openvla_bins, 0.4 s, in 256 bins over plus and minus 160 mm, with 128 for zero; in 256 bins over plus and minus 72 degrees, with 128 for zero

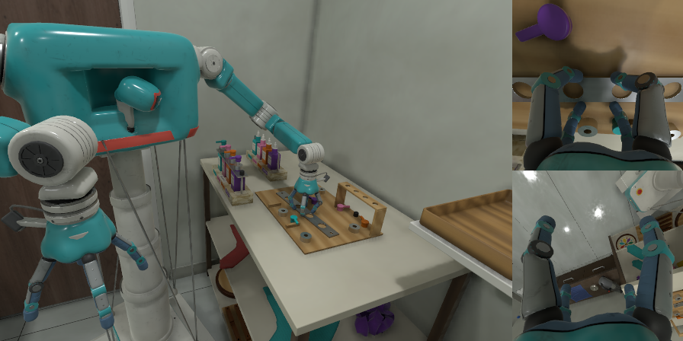R -241 170 409, -4 92 40, 75 -23 61, 126, tips 0 -73 123, 72 0 123, 0 72 123, -72 0 123. L 175 140 1009, -3 92 39, 96 15 -26, 52, tips 0 32 122, 34 0 123, 0 -34 122, -34 0 123. Base. Camera 542, 4 -92 -40

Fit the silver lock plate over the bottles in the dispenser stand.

128 128 128 128 128 128 255 128 128 128 128 128 128 128 128 128 128 128 128 129 103 119 128 126 127 75 128 125 127 123 128 126 128 133 126 132 128 126 128 128 128
